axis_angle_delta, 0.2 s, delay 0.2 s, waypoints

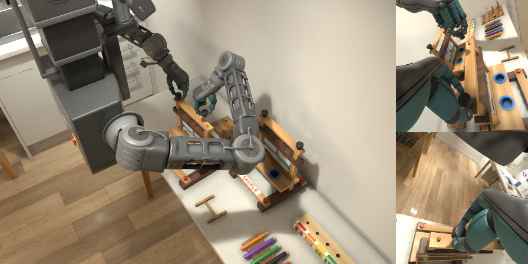R 384 -58 353, 1 0 -100, -94 33 0, 12, tips 16 27 124, 16 64 125, 6 45 63, -10 43 56. L 371 121 315, 0 -1 -100, -44 90 -1, 20, tips 15 -22 124, 15 -71 126, 7 -43 74, -10 -40 66. Base. Camera -153 -947 1366, 34 59 -73, 85 -52 -3

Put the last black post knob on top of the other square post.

right position: -0.1 -0.9 0.0; rotation: -0.02 0.02 1.00 18.1; gripper: 0.0; thumb: 0.1 1.3 -0.3; index: 0.2 -1.2 -0.3; ring: 0.0 0.0 0.0
left position: 0.0 0.0 -0.1; rotation: -0.50 0.85 0.17 0.1; gripper: 2.1; thumb: 0.0 0.0 0.0; index: 0.0 0.1 0.0; middle: 0.0 -0.1 -0.2; ring: 0.0 0.0 0.0
base: 0.1 0.0 0.0
